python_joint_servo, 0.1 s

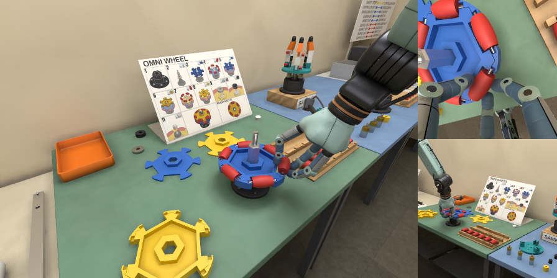R joints 43 13 129 59 35 67, 341 -208 88, 39 17 -91, -86 -30 -42, 22, tips 0 -29 148, 12 7 147, -11 7 148. Torso joints 211. Base. Camera 214 167 376, 62 -60 -51, -71 -71 -2
arm.servo_j([0.756, 0.221, 2.249, 1.036, 0.611, 1.167])
arm.gripper.move(0.022)
arm.move_thumb(0.000, -0.029, 0.148)
arm.move_index(0.012, 0.007, 0.147)
arm.move_middle(-0.011, 0.007, 0.148)
torso.move(0.211)
base.move(0.000, 0.000, 0.000)

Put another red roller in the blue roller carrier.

arm.servo_j([0.754, 0.233, 2.254, 1.060, 0.600, 1.141])
arm.gripper.move(0.007)
arm.move_thumb(0.000, -0.022, 0.146)
arm.move_index(0.010, 0.003, 0.146)
arm.move_middle(-0.009, 0.003, 0.146)
